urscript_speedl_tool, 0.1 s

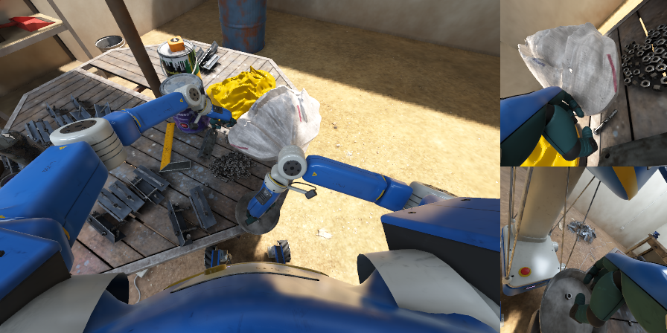R 31 574 174, 0 100 -1, -79 0 -61, 12, tips 17 28 106, 18 66 107, 6 44 75. L -115 586 567, -5 98 20, -98 0 -22, 12, tips 17 -28 106, 18 -66 107, 6 -44 75. Camera 634, 0 85 53, 100 0 0

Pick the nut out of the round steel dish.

speedl(in_tool([0.001, 0.000, 0.049, 0.00, 0.00, 0.00]), a=5) # right
rq_move(224) # right
set_thumb([0.000, 0.000, 0.000]) # right
set_index([0.000, 0.000, 0.000]) # right
set_middle([0.000, 0.000, 0.000]) # right
speedl(in_tool([0.010, 0.009, 0.050, 0.00, 0.00, 0.00]), a=5) # left
rq_move(224) # left
set_thumb([0.000, 0.000, 0.000]) # left
set_index([0.000, 0.000, 0.000]) # left
set_middle([0.000, 0.000, 0.000]) # left
